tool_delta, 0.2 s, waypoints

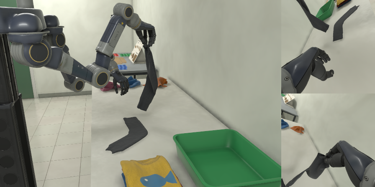R 28 137 1234, 22 94 26, 60 -34 72, 0, tips 14 41 125, 21 48 125, 3 51 127, -12 47 122, -28 49 109. L -143 474 1489, 0 100 0, -73 0 69, 35, tips 15 -22 124, 21 -72 125, 4 -72 125, -13 -73 121, -27 -75 109. Base. Camera 1377, 0 31 95, 100 1 0

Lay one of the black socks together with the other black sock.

R534504503500500501500t503520492i499492497m501491496l500500500 L500500500t500500500i500500500m500500500r500500500l500500500 B500500500
